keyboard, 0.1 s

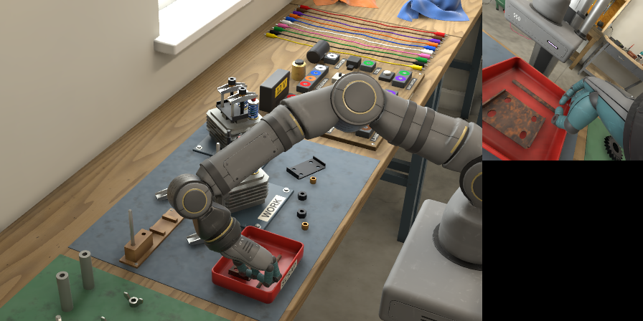R 46 865 923, 9 98 19, 89 0 -46, 2, tips 15 28 91, 16 47 92, 5 37 56. Base. Camera 887, 1 55 83, 100 -2 0

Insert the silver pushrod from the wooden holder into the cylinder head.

> a2 r14 e1 z9 thumb 0 1 0 middle 0 0 2
